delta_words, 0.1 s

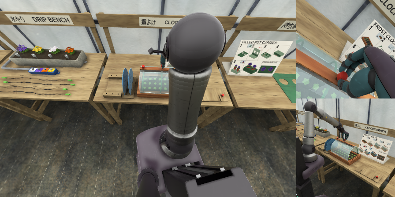R 105 530 587, 0 100 0, 5 0 100, 12, tips 15 33 124, 24 60 125, 6 60 125, -10 43 56, -22 42 51. Base. Camera 787, 0 86 51, 100 0 0

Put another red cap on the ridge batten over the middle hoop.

R left 1 down 9 tipaway 0 close 12t501508498i499495499m501498499r500500501l500500500 B500500500
